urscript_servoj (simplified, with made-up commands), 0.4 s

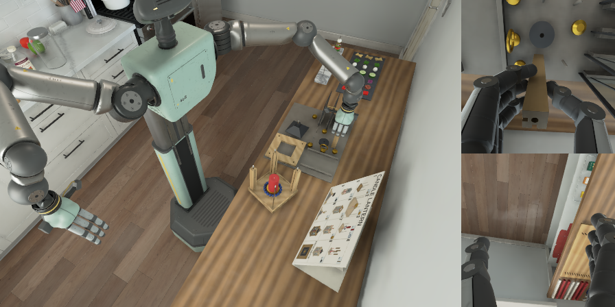R joints 40 139 -49 121 -72 31 67, 202 -593 423, 1 0 -100, 91 41 1, 126, tips 0 -75 145, 23 74 147, 0 74 147, -23 74 147. L joints 92 46 -125 60 -60 17 29, 597 476 133, 1 0 -100, -17 99 0, 18, tips 0 17 144, 23 -11 145, 0 -18 147, -23 -12 145. Torso joints 923. Base. Camera 792 -538 1188, -41 45 -80, 78 62 -6
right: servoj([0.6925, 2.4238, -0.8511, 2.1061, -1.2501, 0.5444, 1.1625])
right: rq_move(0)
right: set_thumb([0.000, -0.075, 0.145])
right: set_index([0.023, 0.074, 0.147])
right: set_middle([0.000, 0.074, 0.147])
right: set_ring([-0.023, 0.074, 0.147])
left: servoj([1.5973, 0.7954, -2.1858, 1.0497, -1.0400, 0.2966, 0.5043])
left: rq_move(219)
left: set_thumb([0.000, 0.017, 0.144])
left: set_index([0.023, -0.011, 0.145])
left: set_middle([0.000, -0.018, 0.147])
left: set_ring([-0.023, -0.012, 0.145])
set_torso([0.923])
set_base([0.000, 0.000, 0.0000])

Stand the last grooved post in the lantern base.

right: servoj([0.6934, 2.4245, -0.8523, 2.1064, -1.2499, 0.5443, 1.1618])
left: servoj([1.6508, 0.8195, -2.1772, 1.0932, -1.0897, 0.2877, 0.5028])
left: rq_move(249)
left: set_thumb([0.000, 0.013, 0.143])
left: set_middle([0.000, -0.011, 0.145])
set_base([0.000, 0.000, -0.0003])
